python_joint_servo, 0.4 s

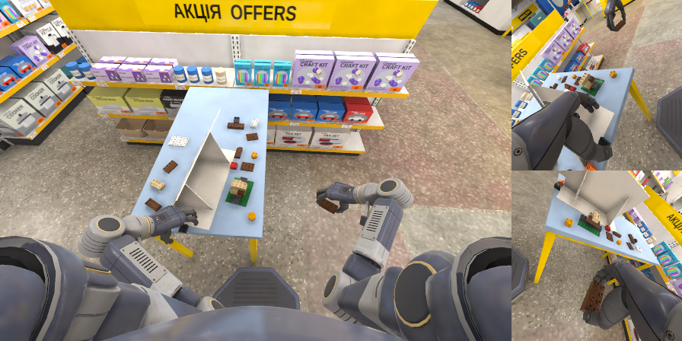R joints 28 7 6 92 37 -97 -85, 391 -283 845, 1 -1 -100, 57 82 0, 57, tips 15 11 125, 24 83 125, 7 84 125, -10 43 56, -22 42 51. L joints 74 -19 -24 122 31 -106 -88, 280 242 893, 0 0 -100, -71 70 0, 75, tips 15 -1 124, 24 -92 125, 7 -92 125, -10 -40 66, -21 -39 59. Torso joints 664. Base. Head 0 56. Camera 103 0 1513, 56 0 -83, 0 -100 0
right.servo_j([0.494, 0.121, 0.113, 1.612, 0.637, -1.692, -1.478])
right.gripper.move(0.057)
right.move_thumb(0.015, 0.011, 0.125)
right.move_index(0.024, 0.083, 0.125)
right.move_middle(0.007, 0.084, 0.125)
right.move_ring(-0.010, 0.043, 0.056)
right.move_little(-0.022, 0.042, 0.051)
left.servo_j([1.295, -0.329, -0.417, 2.128, 0.536, -1.858, -1.528])
left.gripper.move(0.075)
left.move_thumb(0.015, -0.001, 0.124)
left.move_index(0.024, -0.092, 0.125)
left.move_middle(0.007, -0.092, 0.125)
left.move_ring(-0.010, -0.040, 0.066)
left.move_little(-0.021, -0.039, 0.059)
torso.move(0.664)
base.move(0.000, 0.000, 0.000)
head.move(0.001, 0.977)

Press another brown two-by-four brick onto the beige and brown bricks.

right.gripper.move(0.043)
right.move_thumb(0.018, 0.049, 0.115)
right.move_index(0.022, 0.063, 0.122)
right.move_middle(0.005, 0.065, 0.120)
right.move_ring(-0.010, 0.044, 0.055)
right.move_little(-0.021, 0.042, 0.051)
left.move_ring(-0.010, -0.040, 0.065)
left.move_little(-0.021, -0.039, 0.060)
base.move(0.000, 0.009, -0.022)
